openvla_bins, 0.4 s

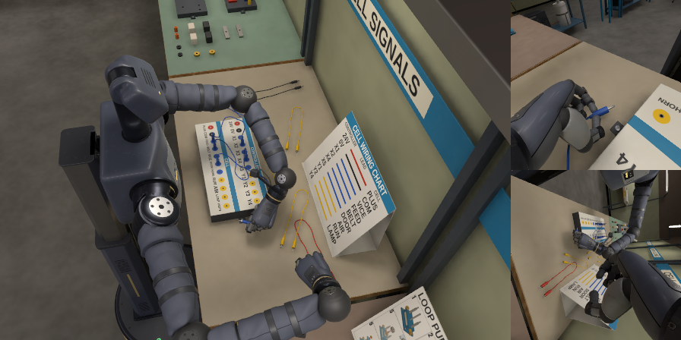R 163 273 1175, 39 19 90, -68 -60 42, 13, tips 17 27 106, 17 66 108, 6 44 74, -10 40 66, -21 39 60. L -24 192 1568, -45 46 77, 23 -77 60, 0, tips 18 -36 105, 19 -56 107, 7 -44 64, -10 -41 57, -21 -41 52. Base. Camera 1385, 1 -61 -79

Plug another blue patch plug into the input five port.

128 128 128 128 128 128 33 128 128 128 128 128 128 128 128 128 128 128 128 128 128 128 129 63 86 107 159 134 0 128 130 129 127 126 129 128 127 128 127 127 127 128 127 127 128 128 128
